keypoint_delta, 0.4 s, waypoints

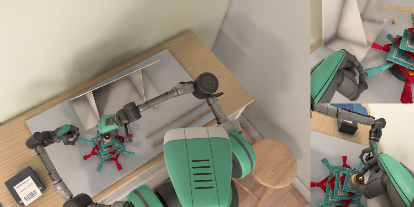R -102 1281 527, 0 100 1, -100 0 -7, 12, tips 15 29 124, 15 67 125, 7 44 65, -9 40 58, -21 40 53. L -250 1416 558, 56 82 -15, -25 -1 -97, 0, tips 17 -39 106, 19 -51 107, 6 -44 68, -10 -41 61, -22 -40 55. Base. Camera 2261, 7 88 47, 100 -8 0

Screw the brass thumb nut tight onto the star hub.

R500500498489501500512501501t502516495i502484495m500500498r499502498l500501499 L503500500499501495501501504t500498499i500501499m500500500r500500500l500500500 B500500500
